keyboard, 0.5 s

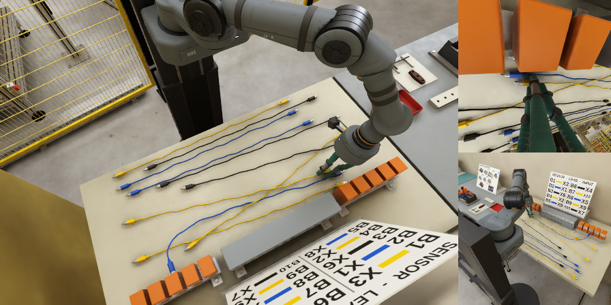R 289 796 325, -24 97 -6, -26 -13 -96, 19. Base. Camera 1683, -3 89 45, 100 4 0

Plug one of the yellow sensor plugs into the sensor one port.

> r26 w2 i3 e19 l1 x9
